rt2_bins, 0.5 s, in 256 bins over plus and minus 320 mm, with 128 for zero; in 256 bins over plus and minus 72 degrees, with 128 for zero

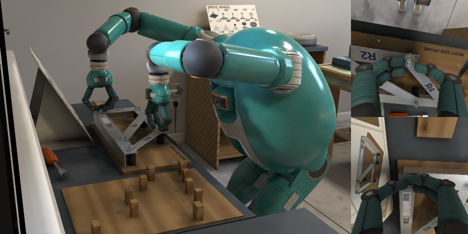R 515 -209 57, 0 0 -100, -100 -9 0, 3, tips 0 -11 129, 12 5 128, -12 13 130. L 390 44 55, 0 0 -100, -10 100 0, 17, tips 0 17 130, 12 -17 131, -12 -16 131. Base. Camera 830 1262 504, -36 -88 -30, -93 37 1

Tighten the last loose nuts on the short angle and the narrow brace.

0 126 129 128 128 128 47 255 128 128 128 128 128 128 128 127 128 128 128 128 128 128 128 221 128 128 128 128 128 128 128 128 128 128 128 128
